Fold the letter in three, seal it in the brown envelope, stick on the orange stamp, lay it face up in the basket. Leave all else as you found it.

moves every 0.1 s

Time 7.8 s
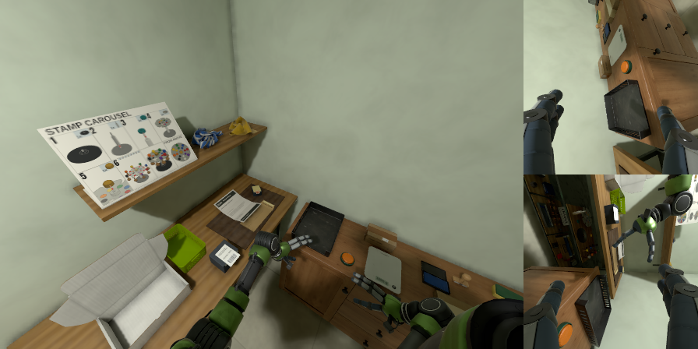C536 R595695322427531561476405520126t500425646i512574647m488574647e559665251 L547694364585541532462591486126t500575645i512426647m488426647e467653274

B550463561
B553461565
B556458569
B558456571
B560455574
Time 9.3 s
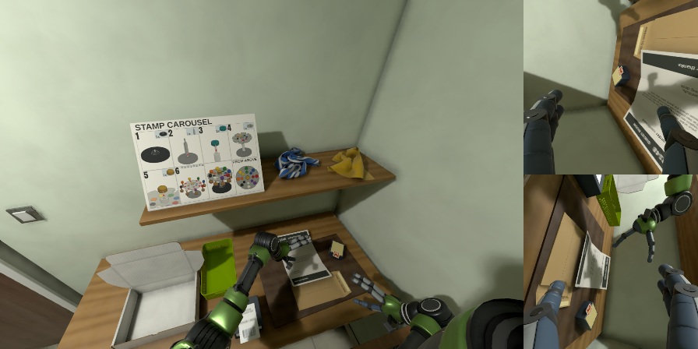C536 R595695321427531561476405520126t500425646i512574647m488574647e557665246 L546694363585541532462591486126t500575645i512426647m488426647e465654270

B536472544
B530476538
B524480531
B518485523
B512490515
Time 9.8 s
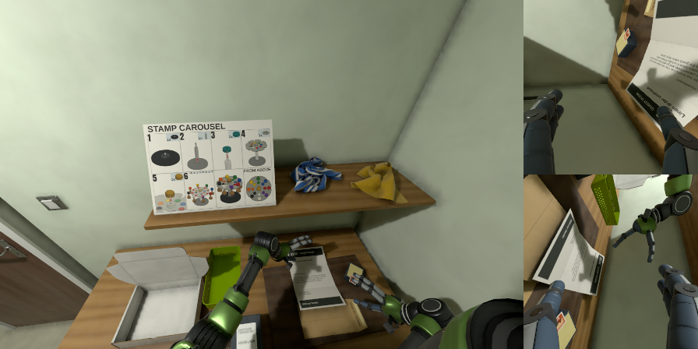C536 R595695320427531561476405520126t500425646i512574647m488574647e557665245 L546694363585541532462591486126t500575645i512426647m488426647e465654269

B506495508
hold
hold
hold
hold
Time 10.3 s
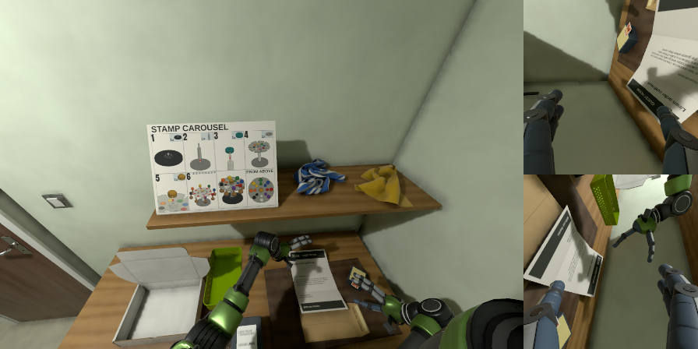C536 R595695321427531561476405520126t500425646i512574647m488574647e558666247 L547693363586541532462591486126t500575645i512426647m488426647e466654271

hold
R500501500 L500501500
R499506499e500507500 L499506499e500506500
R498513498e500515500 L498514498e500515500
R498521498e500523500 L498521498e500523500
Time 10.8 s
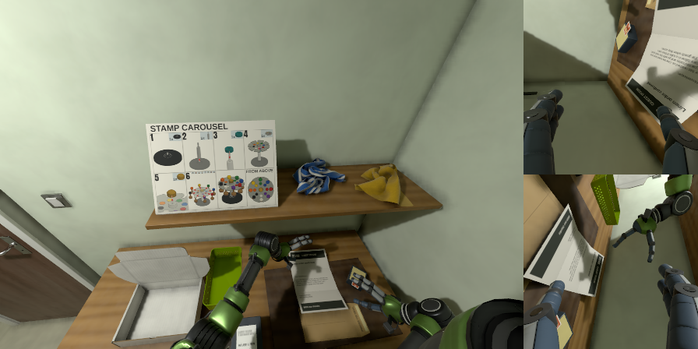C536 R595695321427531561476405520126t500425646i512574647m488574647e557665246 L547694363585541532462591486126t500575645i512426647m488426647e466653271

R499522498e501525500 L499522498e500524501
R499518499e501520501 L499518499e501519501
hold
hold
hold
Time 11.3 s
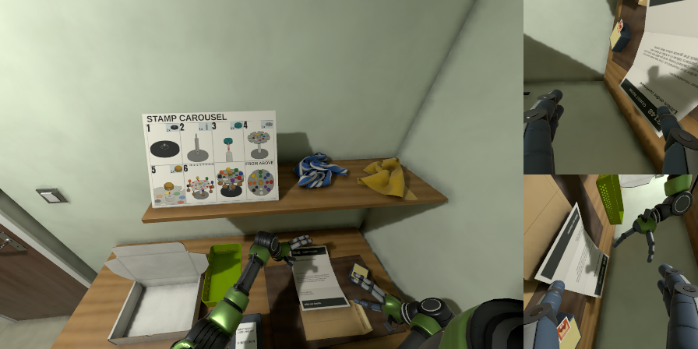C536 R595695321427531561476405520126t500425646i512574647m488574647e557665246 L547694363585541532462591486126t500575645i512426647m488426647e466653271

L499499498
hold
hold
R504516492501499498500 L502517493
R507532486501499497500 L504534488500501500500
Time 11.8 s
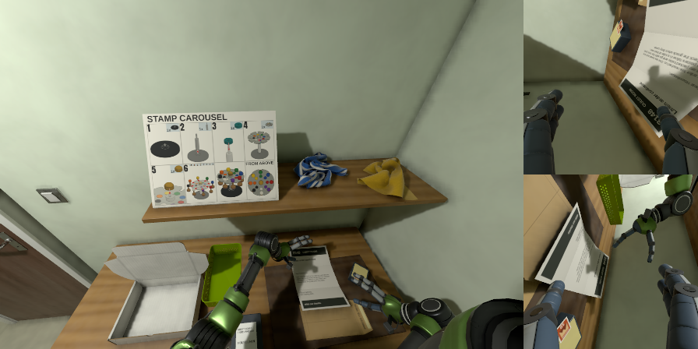C536 R595695321427531561476405519126t500425646i512574647m488574647e557665246 L547694363586541532462591486126t500575645i512426647m488426647e466654271

R506542484500500499500 L505543485
R502539486499501501500 L505537487
R499526491499502502500 L503523491
R498513495
hold
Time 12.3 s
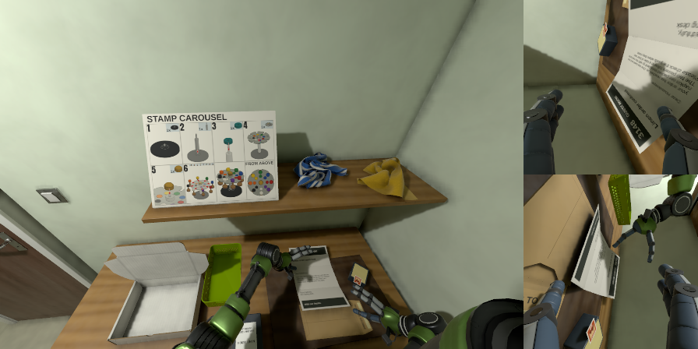C536 R597709316427531562477405520126t500425646i512574647m488574647e557665246 L549707359586541531462591486126t500575645i512426647m488426647e466654269

hold
hold
hold
R491505506 L503511499500501500500
R482510514 L505521499
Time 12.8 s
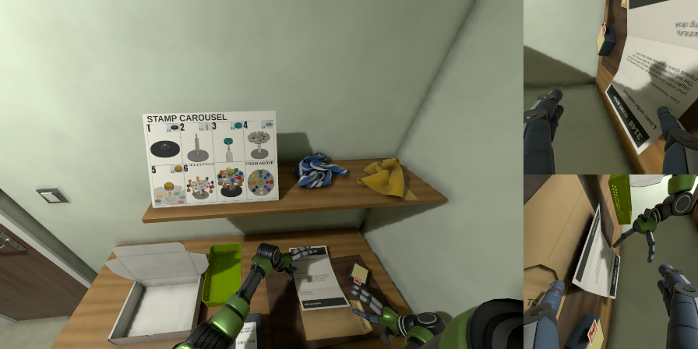C536 R596710317427531562477405520126t500425646i512574647m488574647e557665246 L549709359586541531461591486126t500575645i512426647m488426647e467654270

R474510520 L505525499
R472505523 L502519499
R477498524 L500511499
R483493524
R491483524 Lt500505498
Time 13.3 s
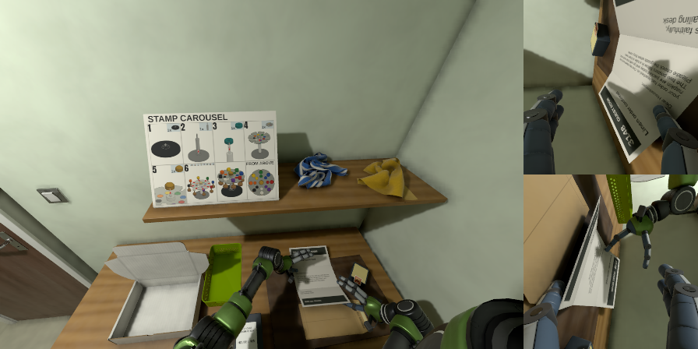C536 R587711327428531562476405520126t500425646i512574647m488574647e555666245 L551715360586541531461591486126t500570648i512426647m488426647e469652273

R496475524 Lt500507497
R497472526 Lt500508497
R497473529 Lt500509496
R497479534 Lt500510496
R496486537 Lt500511495
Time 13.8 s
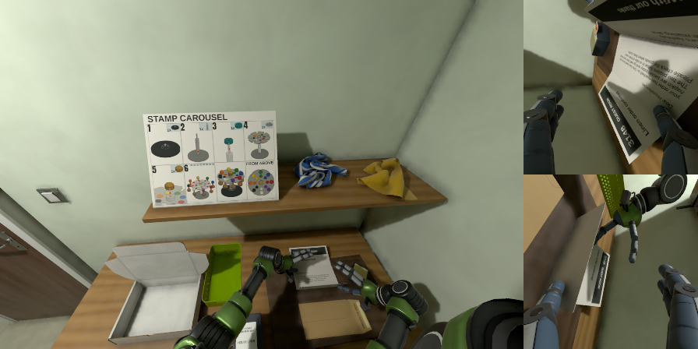C536 R586701339428531562476405520126t500425645i512574647m488574647e558665248 L551715360586541531461591486126t500570647i512426647m488426647e469652273

R496494538 L499503498t500512495
R496501537 Lt500512495
R497507534 Lt500513494
R497512530
R497512523 Lt500513494
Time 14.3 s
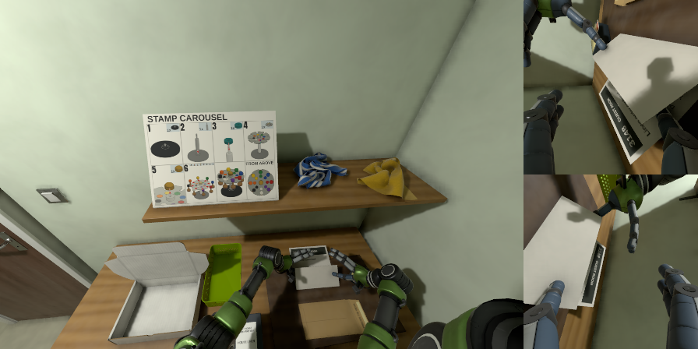C536 R585703353427531561477405520126t500425645i512574647m488574647e564664256 L551714360586541531461591486126t500572647i512426647m488426647e469652273

R498511516 L497503497t500514493
R498508509 L495499497
R499505506 L489494496t500514493
R499505504 L472491495
R499507503 L457491495t500511494
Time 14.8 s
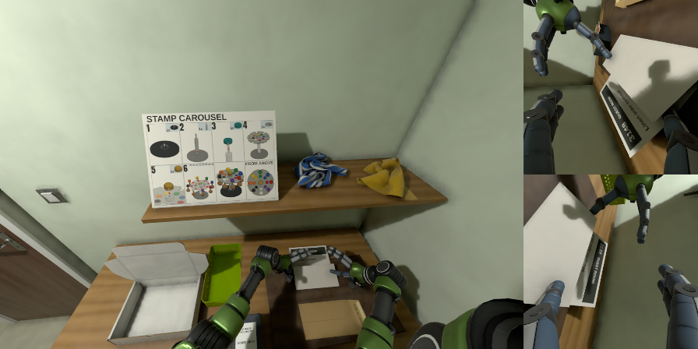C536 R584706356427531562477405520126t500425645i512574647m488574647e566664258 L546712359586541530461591486126t500582642i512426647m488426647e467654270

R498514500 L455493495t500507496
R499519495 L464494496t500501500
R500519484 L479495497t500492504
R502515474 Lt500490505
R501510469 L497499498t500491504
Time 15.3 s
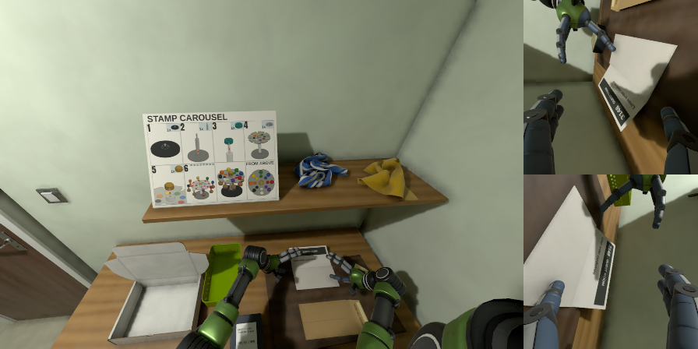C536 R585713352427531562477405520126t500426646i512574647m488574647e566664257 L536711358586541530461591486126t500578644i512426647m488426647e461657265

R499506470
R495505477
R492505485t500496498
R487504491t500494498
R483504494t500492497
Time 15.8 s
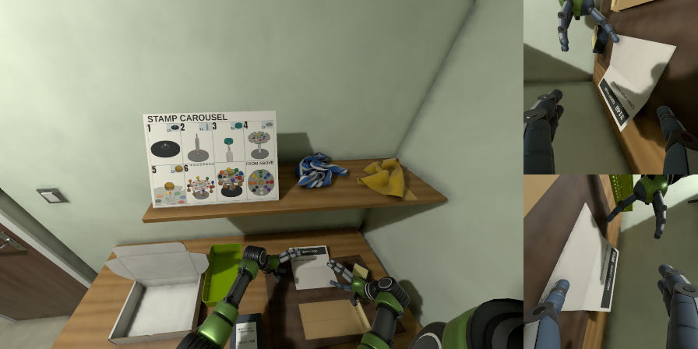C536 R583714345428531562476405519125t500431648i512574647m488574647e562665252 L536711358586541530461591486126t500575645i512426647m488426647e461657265

R479503495t500490496
R477503495t500489495
R478503495t500487495
R481503496t500486494
R486503497t500485494
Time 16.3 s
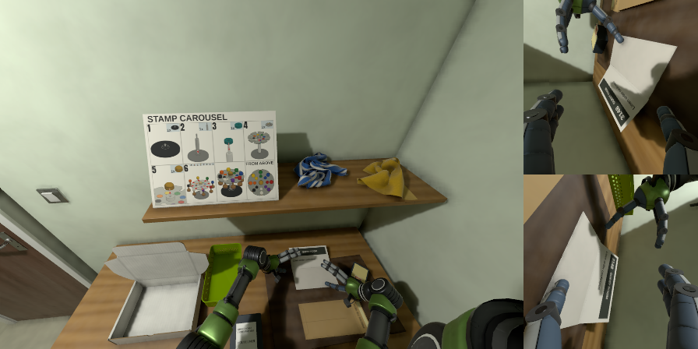C536 R577714345428532562475405520126t500430648i512574647m488574647e558665248 L536711358586541530461591486126t500575645i512426647m488426647e461657266

Rt500485493
Rt500484492
hold
Rt500484491
Rt500483491
R495500497t500483491 L501498497
R495490497t500483491 L505497494
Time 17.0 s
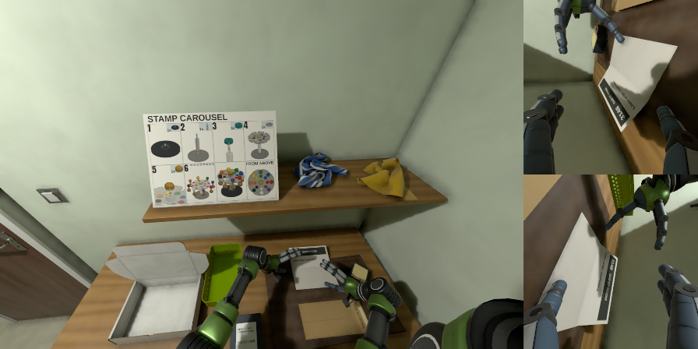C536 R576713345428532562475405519126t500427646i512574647m488574647e557665248 L536711358586541530461591486126t500575645i512426647m488426647e461657266

R500482506501499501500t500483491 L509496490
R511479522504498498500t500485492 L512496488
R522480539507497496500t500492496 L513496486
R529484549508497495500t500507504 L513496487
R532487552507497495500t500512507 L513496487
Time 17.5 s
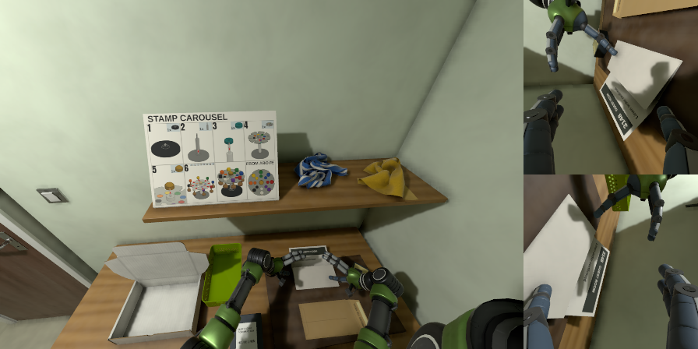C536 R580707354427530562472405514126t500412639i512574647m488574647e562665254 L540709354586541531461591486126t500575645i512426647m488426647e461658263

R533490553505498496500t500512507 L512496487
R532494553504498497500 L512496487
R530498554502498498500 L512495486
R524504554499497500500 L512496486
R516509554495496502500t500501500 L511496487
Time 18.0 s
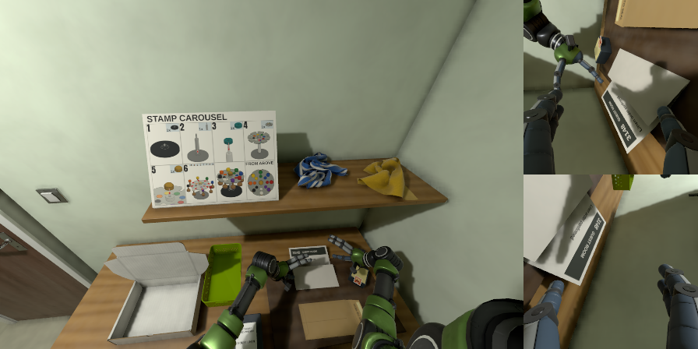C536 R593705375426529560469405508126t500424646i512574647m488574647e577658275 L545708349586541531461591486126t500575645i512426647m488426647e462659259

R507513548492495504500 L511497488
R499512536490496505500 L509497490
R493509522491497505500 L506497492
R493505509494498503500
L501498496
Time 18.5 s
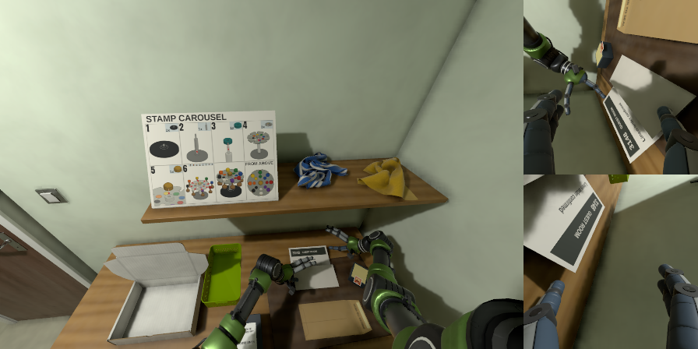C536 R594710389421530553474405515126t500425645i512574647m488574647e588642295 L549707345586541531461591486126t500575645i512426647m488426647e462660257

hold
hold
hold
hold
hold
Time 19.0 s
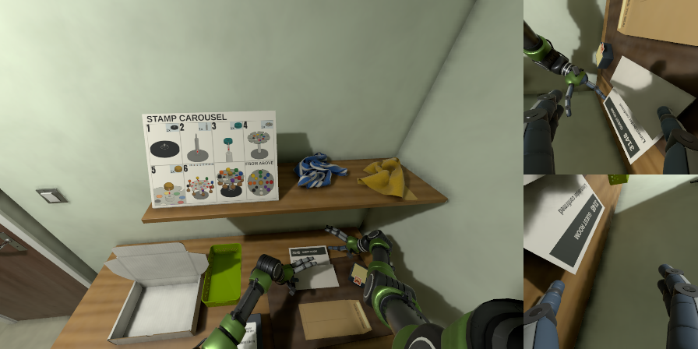C536 R593710390420531552474405517126t500425645i512574647m488574647e589641297 L549707345586541530461591486126t500575645i512426647m488426647e462660257

hold
hold
R498498497
hold
hold
hold
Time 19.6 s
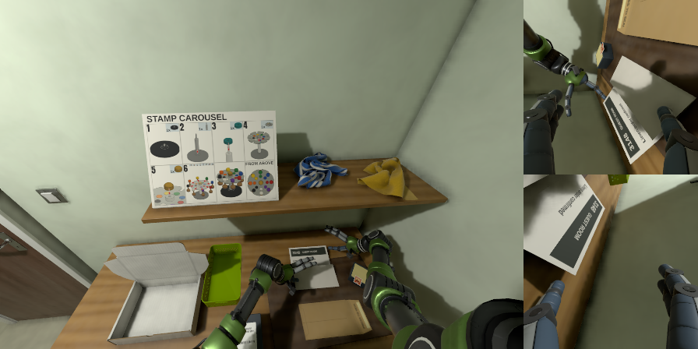C536 R593710389420531552474405517126t500425645i512574647m488574647e589642296 L549707345586541530461591486126t500575645i512426647m488426647e462660257

R488503498 L502510499
R477507497 L504519498
R466508496 L504522498
R464503494 L502518498
R472494488 L500510499
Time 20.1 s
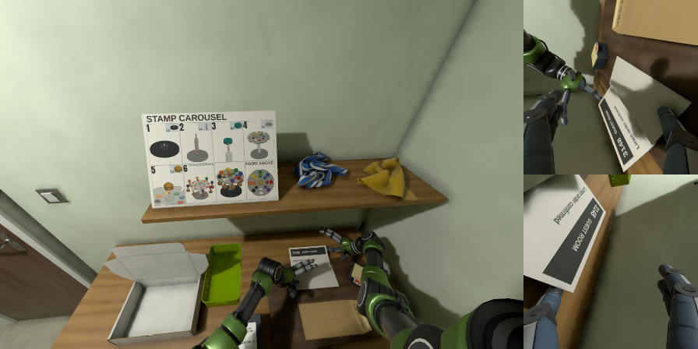C536 R585713388420531552474405517126t500425645i512574647m488574647e583647293 L550713345586541530462591486126t500575645i512426647m488426647e463659258

R483486481
R493477476
R498472475 Lt500504499
R501470473
R501473469500500500500 Lt500505498
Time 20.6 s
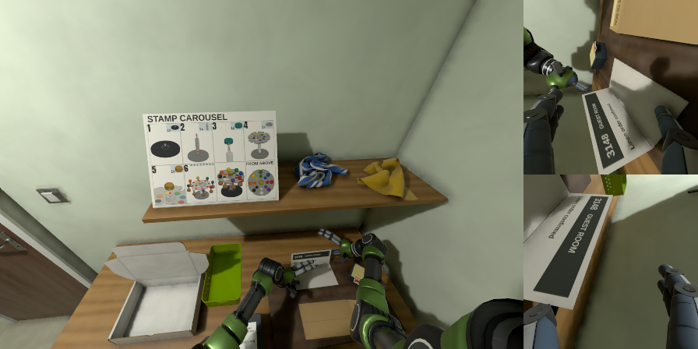C536 R581705381421531552474405517126t500425645i512574647m488574647e577655282 L551714345586541530461591486126t500572647i512426647m488426647e464659259

R502479465 Lt500506497
R502486461
R502494460 Lt500507497
R502501461 Lt500508497
R501508464
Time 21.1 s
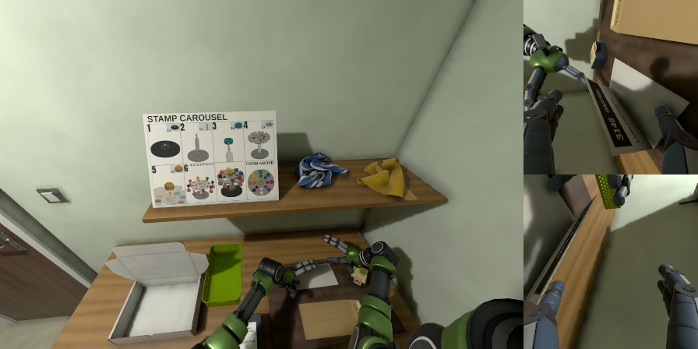C536 R582700366421531553474405517126t500425645i512574647m488574647e572661269 L551714346586541530461591486126t500573646i512426647m488426647e464659259

R501512469 Lt500508497
R501512476
R501511483 L498502499t500508496
R500507490 L496497498
R500506493 L490492498t500509495
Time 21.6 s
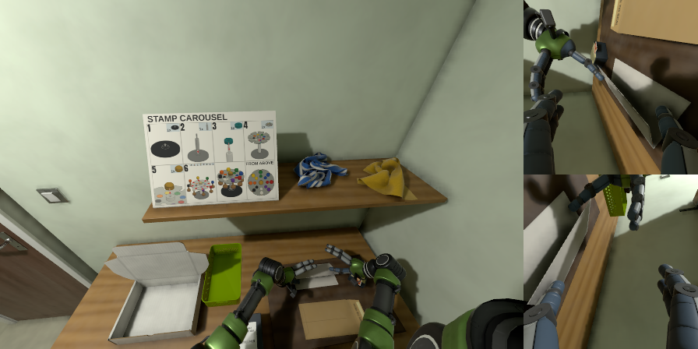C536 R583704358421531552474405517126t500425645i512574647m488574647e569663263 L551714346586541530461591486126t500573646i512426647m488426647e464659260

R499505494 L473489497501500499500
R499507494 L458489496
R499513497 L456491495t500498501
R498519502 L465493496t500494503
R498519514 L480496497t500494503
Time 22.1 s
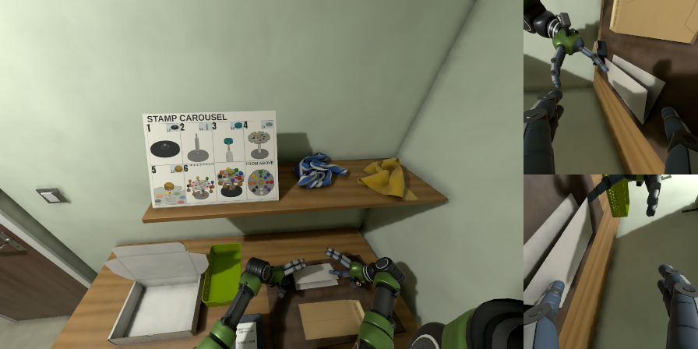C536 R583708356421531552474405517126t500425645i512574647m488574647e569663263 L538710344586540531462592487126t500579643i512426647m488426647e457662253

R498515525 Lt500496502
R497510530
R495506530
R492504521 L499499499
R489504512
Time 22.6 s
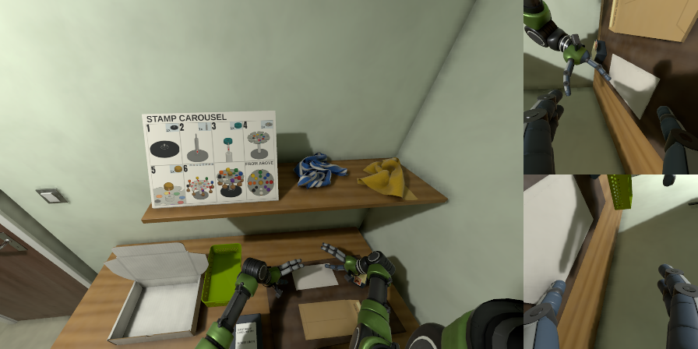C536 R582713366420531552474405517126t500427646i512574647m488574647e573660271 L536710344586540531462592487126t500575645i512426647m488426647e456662252

R486503505t500498499
R482503501t500497499
R479502500t500496499
R478502499t500495498
R479501499t500493497
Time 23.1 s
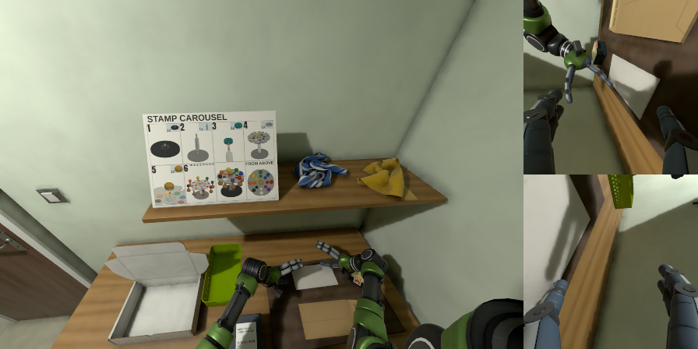C536 R576713368421532552473405517126t500429647i512574647m488574647e571661270 L536710344586540531462592487126t500575645i512426647m488426647e456662252

R482501498
R487502498t500492497
Rt500492497
Rt500492496
Rt500492496
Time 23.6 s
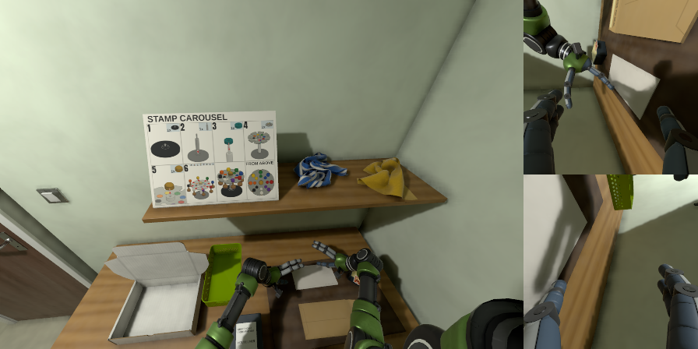C536 R572713369421532552473405517126t500427647i512574647m488574647e569661269 L536710344586540531462592487126t500575645i512426647m488426647e456662253

Rt500491496
Rt500491496
hold
R496502497t500490495 L499499499
R496498497e500495500 L499494499e500495501
R496490497e500487500 L499486499e500487501
R497480497t500490495e500478500 L499476499e500478501
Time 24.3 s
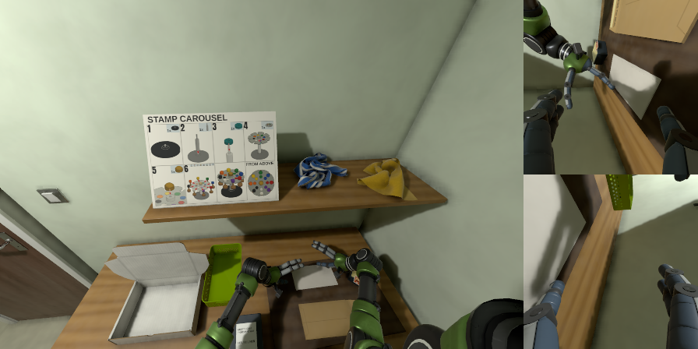C536 R572713368421532552473405517126t500423645i512574647m488574647e569661269 L536710344586540531462592487126t500575645i512426647m488426647e456662252

R499470497e500473500 L499469499e500473501
R500465498t500502501e500471500 L499466498e500471501
R499467498t500507504e500471501 L499468498e501471502
R499474498e501471502 L499475498e501471502
Rt500505502e501479502 Le501479502
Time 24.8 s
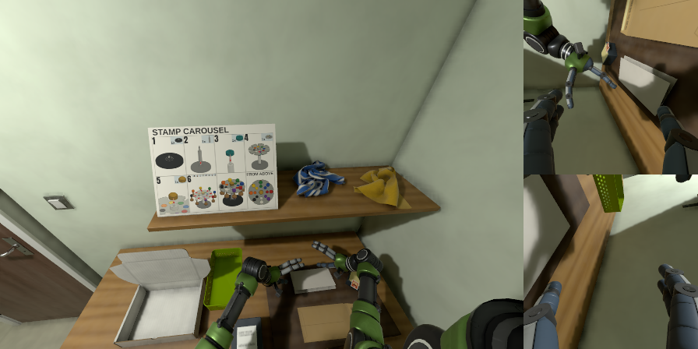C536 R572713368421531552474405517126t500423645i512574647m488574647e568661268 L536708344586540531462592487126t500575645i512426647m488426647e456662252

R499493499
hold
hold
hold
hold
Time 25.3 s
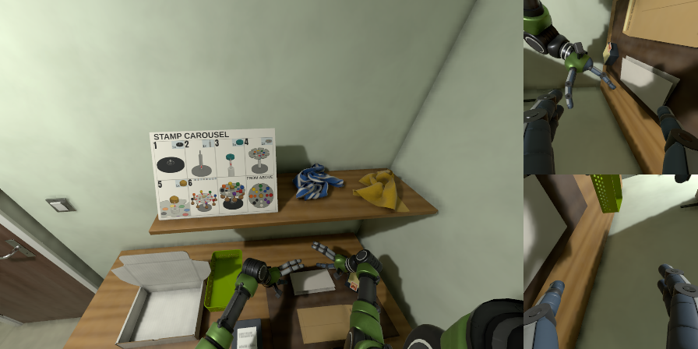C536 R572714368421531552474405517126t500425645i512574647m488574647e569661268 L536710344586540531462592487126t500575645i512426647m488426647e456662252

R501499496497495495500 L487506501497497505500t500496500i500504500m500504500
R503500493495489490500 L476513503494493510500t500488500i500512500m500512500
R506501491492484485500 L465519505492490514500t500488500i500512500m500512500
R507503490492483483500 L461521506491489516500t500489500i500511500m500511500
R508506490491483482500 L460522506491488516500t500489500i500511500m500511500
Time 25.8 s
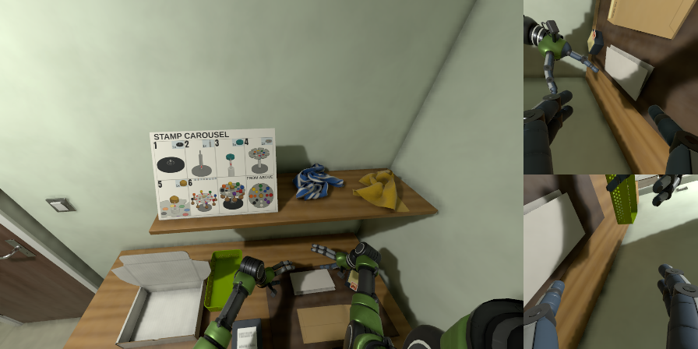C536 R573715365420547537457412519126t500425645i512574647m488574647e570660272 L526716346576555535451584475104t500561646i512440647m488440647e456662252

R509508490491484482500 L460521505491488516500t500489500i500511500m500511500
R511512489491484481500 L460521504491488516500t500489500i500511500m500511500
R513516489492485480500 L459521504491489517500t500489500i500511500m500511500
R514522489493486479500 L459521504491489517500t500489500i500510500m500510500
R515527489495488478500 L460520504491489516500i500506500m500506500
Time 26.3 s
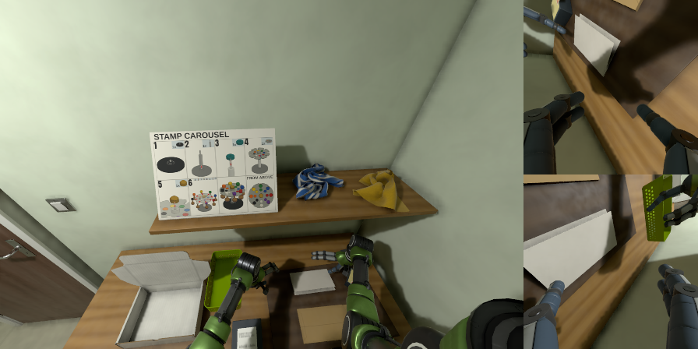C536 R578721361428568516434427517126t500425645i512574647m488574647e570658277 L511725348558573537441569458073t500546646i512455647m488455647e456661255

R514529491497491480500 L465518503492490514500t500498500i500502500m500502500
R512526493499494484500 L472513502494492511500t500493499i500505499m500505499
R508518495500496489500 L482508501496495507500t500483497i500513498m500513498
Lt500496500i500503500m500503500
Lt500506501i500497501m500497501
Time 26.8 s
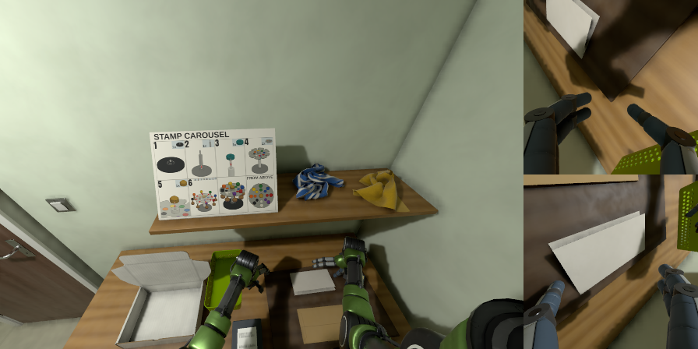C536 R583731358443582508419442511126t500425645i512574647m488574647e568659277 L500730349543583536437556447052t500533645i512464646m488464646e456660258

Lt500510501i500494501m500494501
hold
hold
R498504498500501500500 L497499499
R496509496 L495499498
R493509495 L492499498
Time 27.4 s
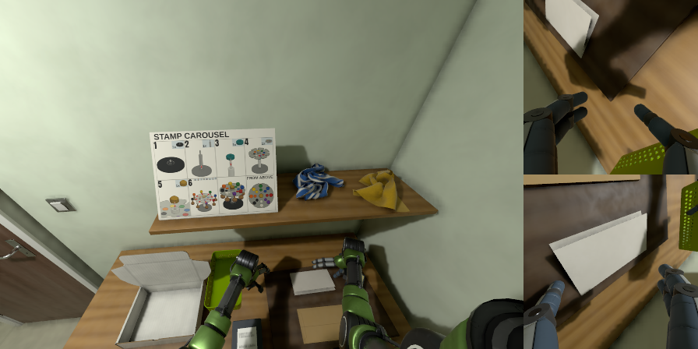C536 R583732358443582508419443512126t500425645i512574647m488574647e568659277 L500730349543583535436556447065t500542645i512460647m488460647e456660258

R488506496 L492499498
R477502496
R466500495 L496500498
R458499495
R455499494
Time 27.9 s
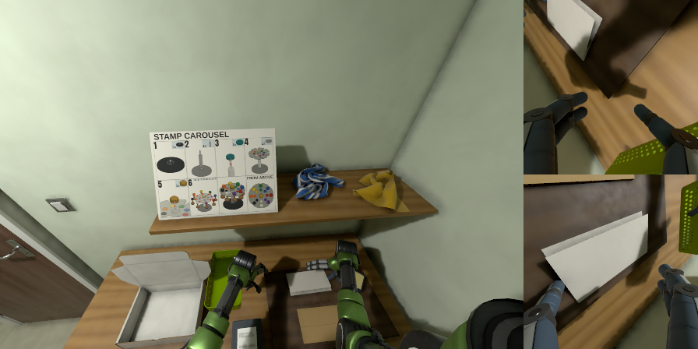C536 R574734357443582508419443512126t500425645i512574647m488574647e564660273 L498730349543583535436556447065t500542645i512460647m488460647e455661258

R453499494 L499499499
R453499493
R453499494
R453499494
R453498494
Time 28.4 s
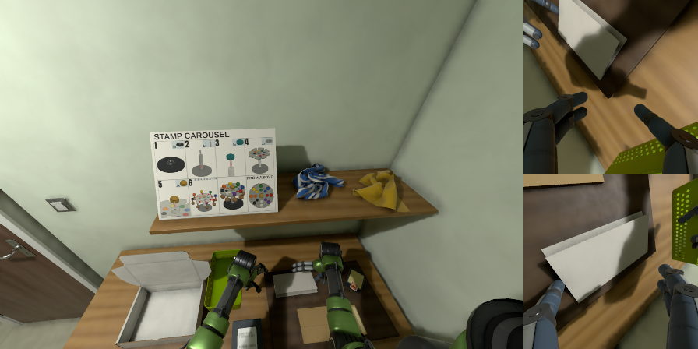C536 R556734355444582508419443512126t500425645i512574647m488574647e559662268 L498730349543583536436556447065t500542645i512460647m488460647e456661258

R453499494
R454499494
R455499494
R463499495
R473498496
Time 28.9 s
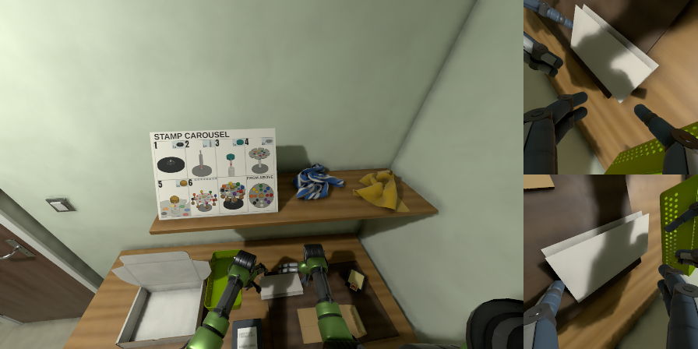C536 R538734353443582508419443512126t500425645i512574647m488574647e555663265 L498730349543583535436556447065t500542645i512460647m488460647e456661258

R489492498
R502487500500502501500
R507485506503508501500
R507487512507515501500
R505490516509520501500
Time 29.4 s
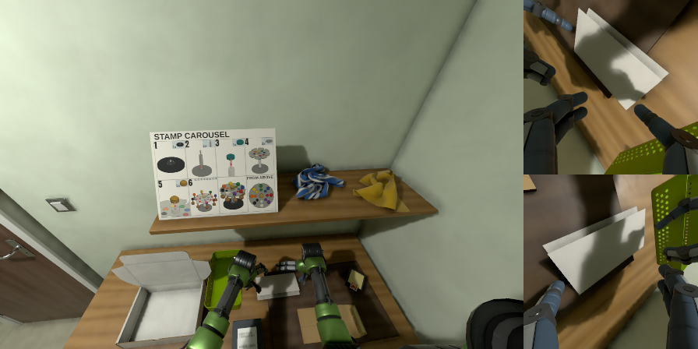C536 R537730354443581514420442516126t500425645i512574647m488574647e555664263 L498730349543583535436556447065t500542645i512460647m488460647e456661258

R504491517510523502500
R504491517510524502500
R505490516510524503500
R507489515510524503500
R508489513509524503500
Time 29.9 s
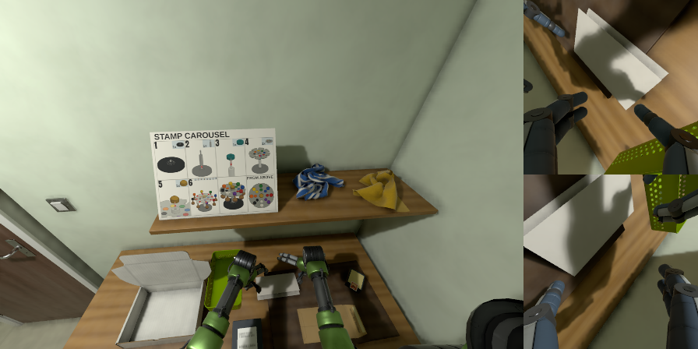C536 R539727362450576542430436532126t500425645i512574647m488574647e555665258 L498730349543583535436556447065t500542645i512460647m488460647e456661258

R510489512509525504500
R511489511508525504500
R512489510508525505500
R513488508508525505500
R514489506508524505500
